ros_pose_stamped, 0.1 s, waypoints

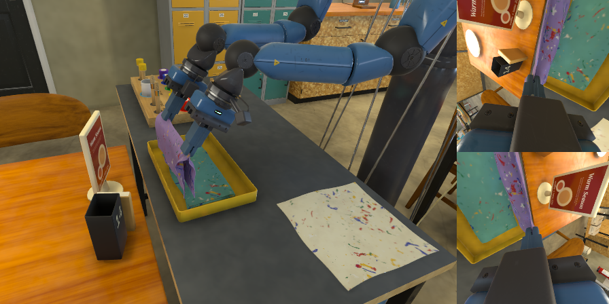R 655 -131 147, 54 0 -84, 84 1 54, 2. L 654 42 147, 54 0 -84, -84 -1 -54, 2. Base. Camera 821 586 509, -37 -75 -54, -91 41 5
right_pose: {position: {x: 0.6555, y: -0.1309, z: 0.1465}, orientation: {x: 0.677, y: 0.681, z: 0.196, w: 0.199}}
right_gripper: {position: 0.0022}
left_pose: {position: {x: 0.6540, y: 0.0422, z: 0.1467}, orientation: {x: -0.681, y: 0.676, z: -0.197, w: 0.198}}
left_gripper: {position: 0.0023}
base: {forward: 0.0000, left: 0.0000, turn_left: 0.000}

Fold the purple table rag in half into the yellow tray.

right_pose: {position: {x: 0.6679, y: -0.1313, z: 0.1317}, orientation: {x: 0.676, y: 0.680, z: 0.198, w: 0.201}}
right_gripper: {position: 0.0000}
left_pose: {position: {x: 0.6666, y: 0.0418, z: 0.1319}, orientation: {x: -0.681, y: 0.676, z: -0.200, w: 0.200}}
base: {forward: 0.0000, left: 0.0001, turn_left: 0.000}
